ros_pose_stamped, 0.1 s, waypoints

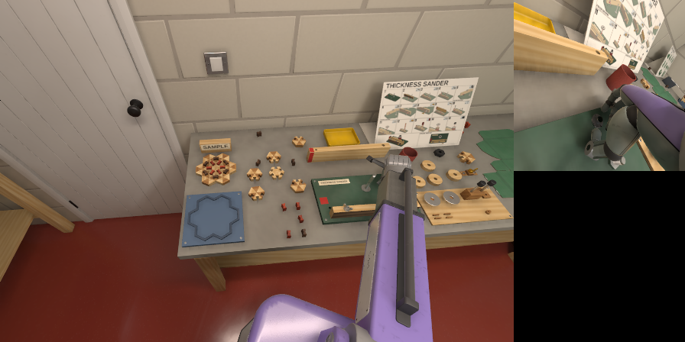R 749 -115 17, 0 0 -100, 89 -45 0, 17, tips 16 22 105, 17 73 105, 7 36 86, -9 31 77, -18 32 69. Base. Camera 27 196 831, 57 20 -80, 33 -94 0
pose: {position: {x: 0.7493, y: -0.1153, z: 0.0169}, orientation: {x: -0.850, y: -0.526, z: -0.001, w: 0.000}}
gripper: {position: 0.0172}
thumb: {thumb_x: 0.0165, thumb_y: 0.0224, thumb_z: 0.1045}
index: {index_x: 0.0171, index_y: 0.0733, index_z: 0.1054}
middle: {middle_x: 0.0066, middle_y: 0.0358, middle_z: 0.0861}
ring: {ring_x: -0.0086, ring_y: 0.0309, ring_z: 0.0771}
little: {little_x: -0.0182, little_y: 0.0317, little_z: 0.0689}
base: {forward: 0.0000, left: 0.0000, turn_left: 0.000}

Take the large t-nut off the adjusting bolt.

pose: {position: {x: 0.7491, y: -0.1152, z: 0.0210}, orientation: {x: -0.848, y: -0.530, z: 0.000, w: -0.001}}
gripper: {position: 0.0163}
thumb: {thumb_x: 0.0174, thumb_y: 0.0219, thumb_z: 0.1046}
index: {index_x: 0.0171, index_y: 0.0733, index_z: 0.1053}
middle: {middle_x: 0.0066, middle_y: 0.0356, middle_z: 0.0863}
ring: {ring_x: -0.0086, ring_y: 0.0311, ring_z: 0.0774}
little: {little_x: -0.0181, little_y: 0.0326, little_z: 0.0704}
base: {forward: -0.0001, left: 0.0000, turn_left: 0.000}
